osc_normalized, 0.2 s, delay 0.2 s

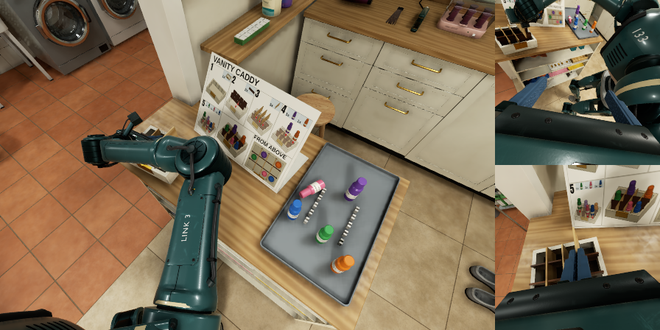R 614 -123 971, 61 -45 -65, -60 -80 0, 3. L 241 258 1183, 0 -81 -59, -99 -9 13, 110. Base. Camera 118 -336 1542, 53 -7 -84, -15 -99 -1

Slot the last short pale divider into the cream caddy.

[0.000, -0.001, -0.027, 0.000, 0.000, 0.000, 1.00, 0.000, 0.000, 0.000, 0.000, 0.000, 0.000, -1.00, 0.000, 0.000, 0.000]
